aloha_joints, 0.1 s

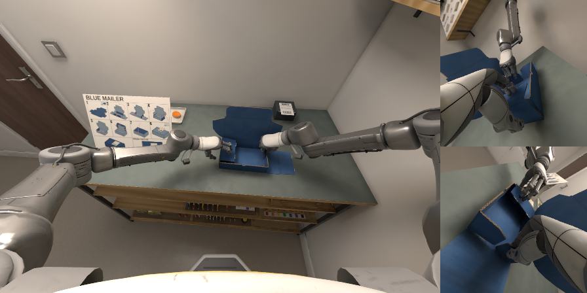R joints 68 59 -113 89 0 7 48, 641 -229 45, 31 -4 -95, 16 99 1, 0, tips 17 43 134, 18 55 136, 7 48 68, -11 47 60. L joints 51 40 -83 81 -30 18 82, 600 -6 65, 13 -39 -91, -18 90 -41, 63, tips 12 -12 134, 26 -91 135, 7 -93 135, -11 -43 71. Torso joints 867. Base. Head 0 50. Camera 131 0 701, 63 0 -77, 0 -100 0
[0.882, 0.705, -1.441, 1.405, -0.527, 0.311, 1.434, 0.61, 0.012, -0.012, 0.134, 0.026, -0.091, 0.135, 0.007, -0.093, 0.135, -0.011, -0.043, 0.071, 1.186, 1.029, -1.964, 1.553, -0.007, 0.130, 0.838, 0.00, 0.017, 0.043, 0.134, 0.018, 0.055, 0.136, 0.007, 0.048, 0.068, -0.011, 0.047, 0.060, 0.867, 0.000, 0.000, 0.000, 0.000, 0.880]

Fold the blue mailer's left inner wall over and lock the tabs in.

[0.906, 0.658, -1.426, 1.280, -0.500, 0.508, 1.347, 0.56, 0.013, -0.017, 0.134, 0.026, -0.089, 0.135, 0.007, -0.092, 0.135, -0.011, -0.043, 0.071, 1.186, 1.023, -1.969, 1.543, -0.004, 0.136, 0.839, 0.00, 0.020, 0.080, 0.115, 0.025, 0.021, 0.116, 0.007, 0.048, 0.068, -0.011, 0.046, 0.060, 0.867, 0.000, 0.000, 0.000, 0.000, 0.880]
